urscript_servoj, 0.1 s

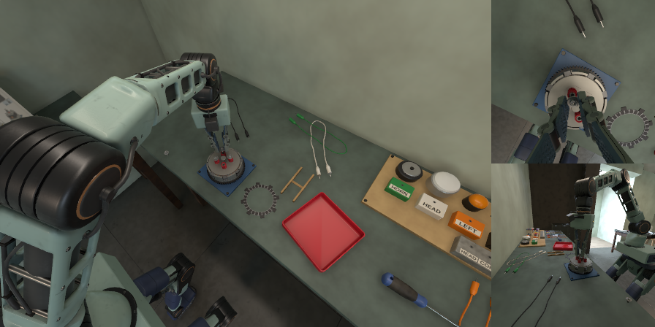R joints 12 36 39 86 -23 67 -15, 553 130 118, -1 0 -100, 72 -69 -1, 17. Torso joints 301. Base. Camera 316 -253 689, 35 41 -84, 66 -75 -9
servoj([0.2104, 0.6291, 0.6721, 1.5033, -0.4061, 1.1632, -0.2700])
rq_move(223)
set_torso([0.301])
set_base([0.000, 0.000, 0.0000])

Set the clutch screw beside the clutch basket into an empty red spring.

servoj([0.2073, 0.6292, 0.6699, 1.5082, -0.4089, 1.1554, -0.2656])
rq_move(254)
set_base([0.000, 0.000, -0.0003])
